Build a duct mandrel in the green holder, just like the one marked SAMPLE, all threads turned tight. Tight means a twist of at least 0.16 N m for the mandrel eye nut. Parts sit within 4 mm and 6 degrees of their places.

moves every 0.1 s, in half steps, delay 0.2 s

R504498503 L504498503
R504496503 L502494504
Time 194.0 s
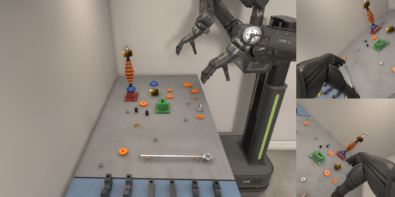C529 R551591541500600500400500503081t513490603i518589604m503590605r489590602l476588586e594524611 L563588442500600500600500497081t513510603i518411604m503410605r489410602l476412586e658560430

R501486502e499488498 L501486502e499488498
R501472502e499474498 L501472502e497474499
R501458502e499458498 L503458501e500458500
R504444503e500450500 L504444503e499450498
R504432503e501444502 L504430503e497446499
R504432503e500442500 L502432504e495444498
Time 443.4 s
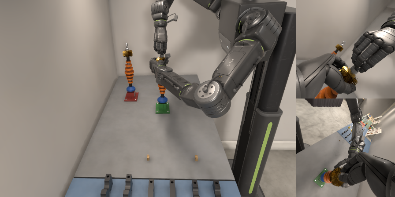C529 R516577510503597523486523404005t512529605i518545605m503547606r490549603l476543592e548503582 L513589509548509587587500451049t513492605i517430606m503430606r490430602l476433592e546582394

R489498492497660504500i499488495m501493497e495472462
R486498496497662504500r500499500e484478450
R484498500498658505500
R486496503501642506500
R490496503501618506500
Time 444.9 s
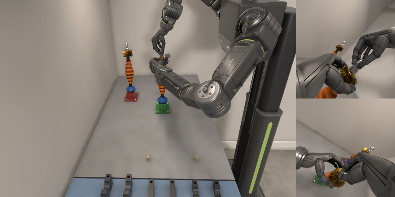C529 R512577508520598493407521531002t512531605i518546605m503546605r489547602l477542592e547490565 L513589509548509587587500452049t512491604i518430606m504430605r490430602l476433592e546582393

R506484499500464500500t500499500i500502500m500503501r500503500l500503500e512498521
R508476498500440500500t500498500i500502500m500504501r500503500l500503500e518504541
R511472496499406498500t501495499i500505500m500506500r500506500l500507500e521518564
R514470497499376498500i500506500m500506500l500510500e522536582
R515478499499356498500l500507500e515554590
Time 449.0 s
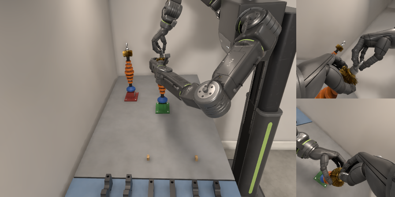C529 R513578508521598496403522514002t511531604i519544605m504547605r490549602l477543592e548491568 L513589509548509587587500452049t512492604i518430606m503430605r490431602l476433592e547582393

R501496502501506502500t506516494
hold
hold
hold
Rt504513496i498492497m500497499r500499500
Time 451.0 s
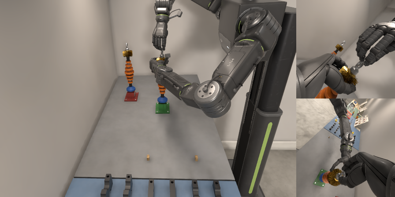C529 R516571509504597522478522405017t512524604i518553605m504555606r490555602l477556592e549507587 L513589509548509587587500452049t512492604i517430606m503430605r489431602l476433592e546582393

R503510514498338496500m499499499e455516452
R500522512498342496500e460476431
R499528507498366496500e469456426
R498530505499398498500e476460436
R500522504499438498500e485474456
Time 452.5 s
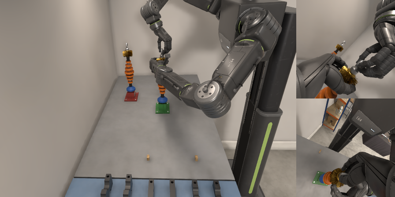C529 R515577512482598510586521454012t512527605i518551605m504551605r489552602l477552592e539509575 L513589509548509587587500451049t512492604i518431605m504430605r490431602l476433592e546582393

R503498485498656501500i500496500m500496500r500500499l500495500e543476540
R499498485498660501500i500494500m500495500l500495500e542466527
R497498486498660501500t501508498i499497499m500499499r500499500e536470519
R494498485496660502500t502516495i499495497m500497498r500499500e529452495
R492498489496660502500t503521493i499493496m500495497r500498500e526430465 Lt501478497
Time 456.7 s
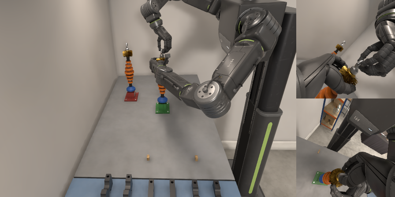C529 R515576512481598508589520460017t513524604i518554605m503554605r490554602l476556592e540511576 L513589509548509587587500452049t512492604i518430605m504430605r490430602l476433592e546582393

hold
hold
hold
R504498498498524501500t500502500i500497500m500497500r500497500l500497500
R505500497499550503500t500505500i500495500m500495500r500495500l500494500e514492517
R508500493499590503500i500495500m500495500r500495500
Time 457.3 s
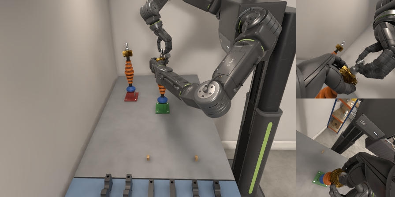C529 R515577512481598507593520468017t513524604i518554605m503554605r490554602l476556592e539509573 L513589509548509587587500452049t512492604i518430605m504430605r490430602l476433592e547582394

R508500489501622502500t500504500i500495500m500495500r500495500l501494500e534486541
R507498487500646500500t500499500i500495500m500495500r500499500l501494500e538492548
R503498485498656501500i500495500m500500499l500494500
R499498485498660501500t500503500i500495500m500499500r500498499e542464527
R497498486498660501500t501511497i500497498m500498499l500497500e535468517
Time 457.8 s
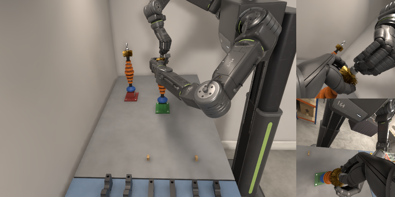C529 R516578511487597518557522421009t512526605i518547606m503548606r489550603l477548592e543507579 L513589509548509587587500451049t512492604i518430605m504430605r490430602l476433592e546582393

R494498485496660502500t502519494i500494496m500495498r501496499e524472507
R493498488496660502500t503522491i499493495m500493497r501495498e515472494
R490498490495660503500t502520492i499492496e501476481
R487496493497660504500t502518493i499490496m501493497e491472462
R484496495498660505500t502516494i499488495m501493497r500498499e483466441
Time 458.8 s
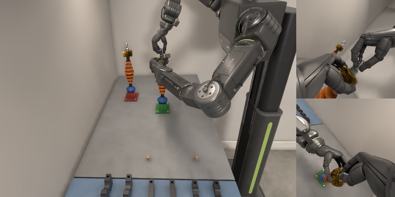C529 R513578508523597500403523499003t513530604i516545605m504546605r490547601l477543592e547494572 L513589509548509587587500451049t512492604i518430605m504430605r490430602l476433592e546582394

Rm500495498r500500501
hold
Rt501517494m500496498r500499500
hold
hold
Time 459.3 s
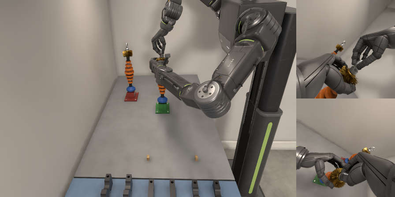C529 R512578508520598493407521532003t513530604i516545605m503545605r490547602l477543592e546492566 L513589509548509587587500452049t512492604i518430605m504430605r490430602l476433592e546582393

hold
R503496501
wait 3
Rt501509497i500494498m500498499
Rt500499500i500499500m500500501
R503496501499494498500i500501500m500501500r500501500l500501500
R503492501499486498500t500499500i500501500m500502500r500502500l500502500
R506486499499464498500t500499500i500502500m500503500r500503500l500503500
R508478498500440500500t500498500i500503500m500504500r500504500l500504500 Lt502478497i499512499m499506500r501504499
R512470498500406500500t501495499i500506499m500506500r500506500l500509500e521518564
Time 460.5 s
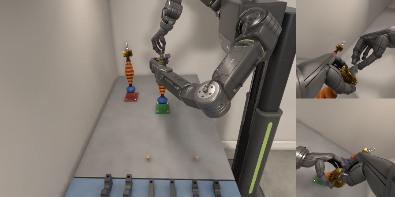C529 R512577508520598494407521529006t512528604i516547605m503546605r490547602l477543592e547492567 L513589509548509587587500452049t512492604i518430605m504430605r490430602l476433592e546582393

R514468497500374500500t501497500i501505500m500506500e524532578
R518476499498354501500e520548582
R517486502498344501500l500505500
R516494505498342501500
R513498507497340499500i501500500
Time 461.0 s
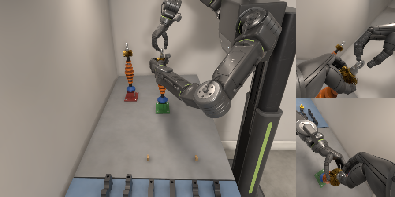C529 R514572507521597508409522466017t512524604i517554605m503553605r490554602l477553592e550496578 L513589509548509587587500452049t513492604i517430605m503430605r490431602l476433592e546582393

R512500509497340499500
R511500512496340497500m500499500e467578511 Lt500478497m501506499
R509500513496340497500e461566492
R508500514496338497500e459540470
R505510513496338497500m501498500e460500447
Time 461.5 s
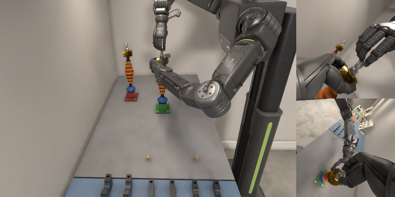C529 R516572510502597523489523403018t513524604i518554605m503556605r490554602l477556592e548512588 L513589509548509587587500452049t513492604i517430605m503430605r490431602l476433592e546582394

R501520511498342496500e463466429
R498528508499366498500e469454426
R497530506499398498500e475460434
R500522504499438498500e485474456
R502512504500468500500m499500500
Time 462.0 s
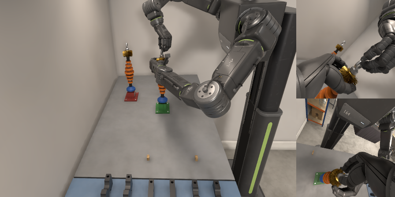C529 R515575512482598512580522444017t513524604i518554605m504554605r490554602l477556592e541512579 L513589509548509587587500452049t513492605i517430605m503430605r490431602l476433592e546582393

hold
Lt499478497i500512499r500504500
hold
hold
R502498499502514499500t500503500i500497500m500497500r500498500l500497500
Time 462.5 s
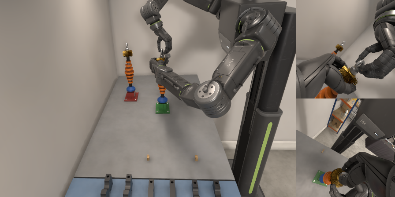C529 R515577512480598506592521468017t513524604i518554605m503554605r490554602l477556592e539509574 L513589509548509587587500452049t513492605i517430605m503430605r490431602l476433592e547582393

R504498498502530499500t500505500i500495500m500495500r500496500l500494500
R505498497502542499500t500505500i500495500m500495500
R505500497500546500500t500505500i500494500m500495500r500496500l500494500e511492512
R505500497500546500500t500503500i500494500m500495500r500496500l500494500
R505500497500544500500t500500499i500494500m500494500r500501500l500494500
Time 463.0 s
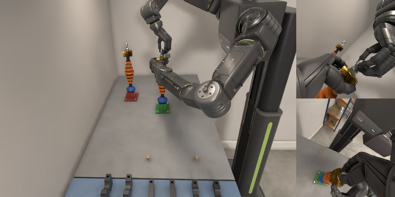C529 R515577512481598510588521457009t513528605i518550606m503549605r490551602l477551592e540509575 L513589509548509587587500452049t512492605i517430605m503430605r490431602l476433592e547582393

R504500498500532500500t501506498i500498499m501499499r500499500l501495500
Rt502515495i499495497m501498498
R502500499t502521492i499492495m501495496r500498499
Rt503521493i499491495m500494497r500497499
Rt502512496i499493496m500495498
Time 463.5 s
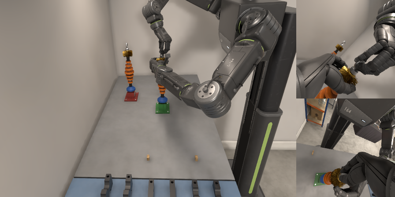C529 R516577512485598514574521436005t512528604i518544606m504547606r489550602l477544592e542507577 L513589509548509587587500452049t512492605i517430605m503430605r490430602l476433592e546582394

Rr500499500
R503498501500502500500i499491496
R504498498498510501500
R505498497498520501500
R505498497498530501500e507510517
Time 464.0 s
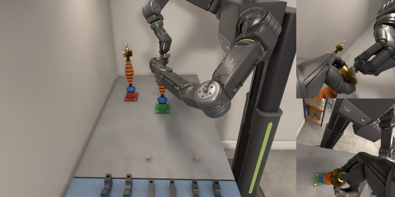C529 R516578512485598514573521435003t512531604i517546605m503547605r489548602l477543592e542507577 L513589509548509587587500452049t512492605i517430605m503430605r490430602l476433592e546582393

R504498495498536501500
R504498495500538500500
R503498496500540500500
R503498496500540500500e509500513
R503498496500540500500e509504516
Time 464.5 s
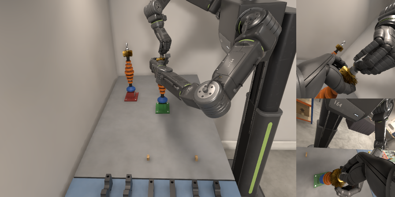C529 R516578511487598516560520422003t512531604i517546605m503546605r489548602l477543592e543508580 L513589509548509587587500452049t512492605i517430605m503430605r490430602l476433592e546582393

R503498496501540502500t501512496i500492497m500497499
R503498496501540502500
R503498496500542500500
R502498495498542501500
R502500495498540501500
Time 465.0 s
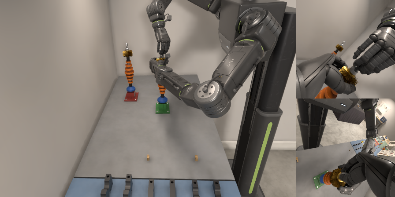C529 R516578510492598520536521409003t512531604i517546605m503546605r489548602l477543592e545507582 L513589509548509587587500452049t512492605i517430605m503430605r490430602l476433592e546582393

R502498495500540500500
R503498496500540500500
R500498496500540500500e506494503
R500498496500540500500 Lt501478497i500512499
R500498496500542500500
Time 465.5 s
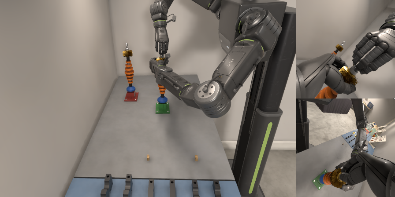C529 R516578510498598521509521403003t512531604i517546605m503546605r489548602l477543592e548504583 L513589509548509587587500451049t512492605i517430605m503430605r490430602l476433592e546582393

R501498497500542500500e507484496
R501498497501540502500e506488499
R500500496501540502500e503496501
R498500496500540500500t502514495i500493497m500496498r501498499e501502502
R498500496500540500500t503516494i500493497e501502502
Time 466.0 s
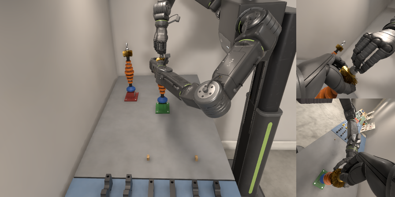C529 R516577509504598520481521404003t511530604i517545605m503547606r489549602l477543592e550501583 L513589509548509587587500452049t512492605i518430605m503430605r490430602l476433592e547582393

R498498496500540500500t504519493i500493497e500500500
R499498498500534500500t504520492
R499500498500526500500t505520492m500495497r500497499e496506502
R500500500500518500500i500495498
R500500500501516502500
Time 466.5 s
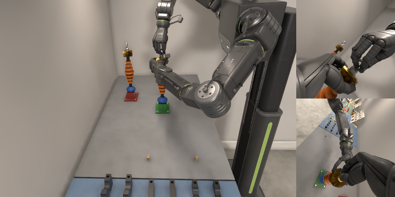C529 R516577508509598519456521412003t510529604i517543604m503547606r490550602l477543592e550501583 L513589509548509587587500452049t512492605i518430605m503430605r490430602l476433592e546582393

R503500501500498500500 L503498501
hold
hold
Rt507520493i499496499m501494498r500496498
hold
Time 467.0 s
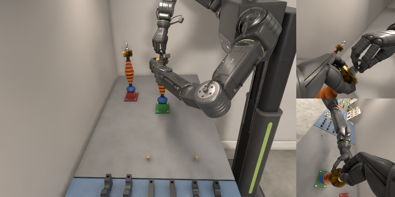C529 R516577508510598518451521415003t510530604i518543604m503548605r490551602l477543592e550502584 L513589509548509587587500452049t512491605i518430605m503430605r490430602l476433592e546582393

R502500499500502500500
R502500499500508500500e500490491
R500500500500514500500
R500500500502518499500
R499502498502520499500e498494492
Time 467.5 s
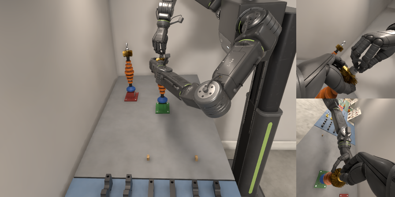C529 R516577508510598517451520415003t511529605i518543605m503548606r489551602l477543592e550502584 L513589509548509587587500452049t512492605i518430605m503430605r490430602l476433592e546582393

hold
R502500499500510500500t507521491 Lt502478497r500504500
hold
hold
hold
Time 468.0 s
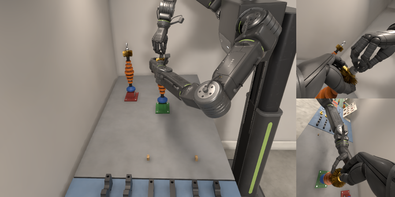C529 R515577508512598517443521420004t511529605i518543605m503548606r489551602l477543592e550500582 L513589509548509587587500452049t512491605i518430605m503430605r490430602l476433592e546582393

hold
R503502501501494502500t505512496i500498499m500497499r500498499
R503502501501486502500t500501500i500499500m500499500r500499500
R504502503501480502500t500499500i500501500m500501500r500501500l500501500
R504502503500478500500t500499500i500502500m500502500r500502500l500502500
R503502501500480500500t500498500i500503500m500504500r500503500l500503500
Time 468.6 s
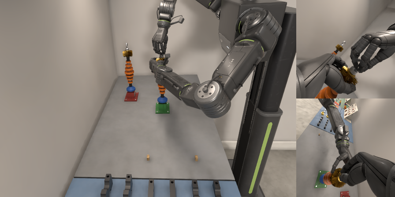C529 R516578508511598517446521418005t510527605i518543605m503547606r489551602l477543592e550501583 L513589509548509587587500452049t512491605i518430605m503430605r490430602l476433592e546582393

R503500501500482500500t500498500i500503500m500504500r500503500l500504500
R503500501500486500500t501494500i500510500m500509500r500508500l500510500
Ri500511501m500508500l500513500
Rt502496500m500505500r500504500l499510500
Rr500500501l500506500
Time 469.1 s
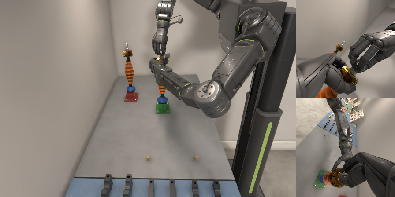C529 R516578508509598519457521412017t511523605i518551605m503555605r489558602l477551592e550504585 L513589509548509587587500451049t513492605i518430605m503430605r490430602l476433592e546582393

Rt501500500i500502500r500498500
Rr500498500
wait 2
R505470502t500498500i500502500m500502500r500502500l500502500 L502498499t500483498i500509499m500505499r500503500
R510442506t500493500i500507500m500507500r500507500l500508500 L499498498t500494500i500503500m500502500r500501500
R526424522t500487500i500513500m500512500r500511500l500513500 Lt500501500i500499500m500499500r500499500l500499500
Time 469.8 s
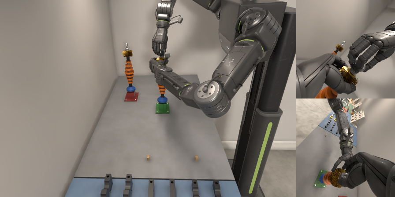C529 R516578508509598519458521412024t512521605i518558606m503558606r489558602l477559592e549504585 L513589509548509587587500452049t513492605i518430605m503430605r490430602l476433592e546582393

R543424540r500510500e559484545 Lt500501500i500499500m500498500l500498500
R562440559l500505499 Lt500501500i500498500m500498500r500498500l500497500
R573458572 L502498499t500502500i500497500m500497500r500497500l500497500
R572478570 L493496483t500506500i500495500m500495500r500494500l500494500
R563490561 L482496462t500510500i500490500m500490500r500489500l500489498
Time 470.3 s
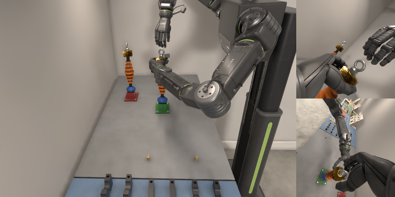C529 R521566514508598519458520412049t512509605i518570606m503570606r489570602l477572592e558502592 L512589508548509587587500452053t513494605i518428605m503428605r490429602l476431592e546582393

R544496540 L470494441t500513499i500489500m500486500r500487500l500487496
L461492425t500511499i500491500m500488500r500487500l501490495
L459492420i500494499l500492496
L458492418i500497499
L463492429i500498499
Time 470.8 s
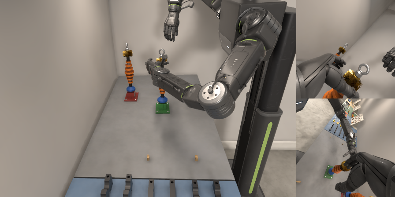C529 R531563525508598518458520411050t512508605i518571606m503570606r489571602l477573592e571507603 L508588501548509587587500452081t513508604i518414605m503413606r490413602l477417588e549582390

L471492443
L483494464
L491496480
hold
hold
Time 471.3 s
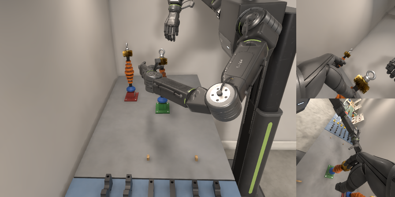C529 R532563525509598519458521412050t512508605i518571606m503570606r489571602l477573592e571507603 L501587488548509587587500452081t513510603i518414605m503411606r490409602l476412586e553581386

hold
hold
hold
hold
hold
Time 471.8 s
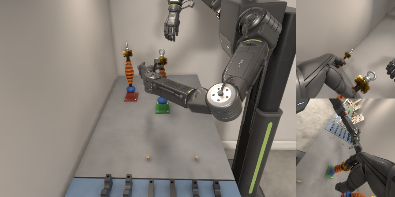C529 R532563525509598519458521412050t512508605i518571606m503570606r489571602l477573592e571507603 L500587487548509587587500452081t513510603i518414605m503411606r490409602l476412586e553581385

hold
hold
hold
hold
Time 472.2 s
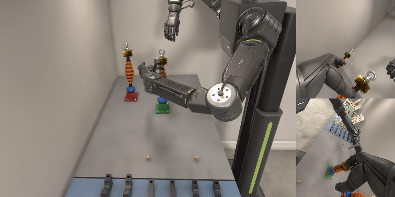C529 R532563525509598519458521412050t512508605i518571606m503570606r489571602l477573592e571507603 L500587487548509587587500452081t513510603i518414605m503411606r490409602l476412586e553581385

hold
hold
hold
hold
hold
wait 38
done
